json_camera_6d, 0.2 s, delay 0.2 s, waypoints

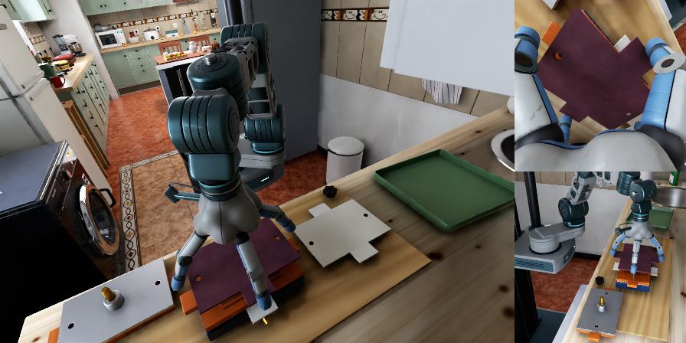R -33 154 451, 11 81 57, 88 -35 32, 160, tips 0 -112 145, 96 0 154, 0 112 145, -96 0 154. Base. Camera 484, -11 -81 -58
{"arm": {"position": [-0.033, 0.154, 0.451], "rotation": [-0.459, -0.470, 0.753, 0.881, -0.349, 0.319], "gripper": 0.160, "thumb": [0.000, -0.112, 0.145], "index": [0.096, 0.000, 0.154], "middle": [0.000, 0.112, 0.145], "ring": [-0.096, 0.000, 0.154]}, "base": [0.000, 0.000, 0.000]}

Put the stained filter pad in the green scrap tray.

{"arm": {"position": [0.020, 0.124, 0.460], "rotation": [-0.460, -0.470, 0.754, 0.881, -0.349, 0.320], "gripper": 0.160, "thumb": [0.000, -0.112, 0.145], "index": [0.081, 0.000, 0.159], "middle": [0.000, 0.112, 0.145], "ring": [-0.082, 0.000, 0.159]}, "base": [0.000, 0.000, 0.001]}
